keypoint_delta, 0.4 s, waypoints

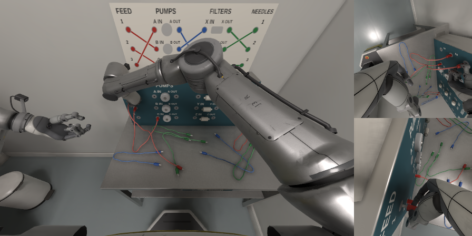R -273 421 546, -59 65 48, 71 70 -7, 0, tips 18 39 121, 19 63 123, 7 48 68, -11 47 61. L -355 347 311, 95 0 30, 0 -100 0, 17, tips 16 -28 122, 17 -74 123, 7 -47 80, -11 -44 71. Base. Head 0 46. Camera 686, 0 72 69, 100 0 0

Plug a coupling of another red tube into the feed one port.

R500498515503505496496499497t501524489i505478487m500500500r500500500 L499500499501495501501504501t500500500i500500500m500500500r500500500 B500500500
